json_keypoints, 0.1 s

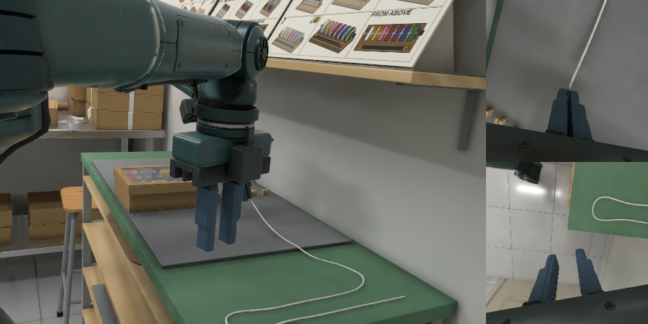R 372 -282 167, 0 2 -100, 87 49 1, 24. L 560 183 66, 30 6 -95, -88 -38 -29, 3. Base. Camera 241 -758 369, 30 93 -22, 95 -29 9
{"right": {"points": [372.2, -284.2, 286.5, 353.2, -292.7, 166.3, 391.5, -271.2, 166.8]}, "left": {"points": [524.4, 176.3, 180.9, 550.0, 179.0, 63.2, 569.7, 187.5, 69.8]}, "base": [0.0, 0.0, 0.000]}

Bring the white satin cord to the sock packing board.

{"right": {"points": [372.3, -284.1, 286.9, 353.3, -292.7, 166.7, 391.7, -271.1, 167.2]}, "left": {"points": [520.6, 230.5, 176.8, 547.7, 235.2, 59.3, 570.4, 241.3, 67.4]}, "base": [-0.1, 0.2, 0.000]}
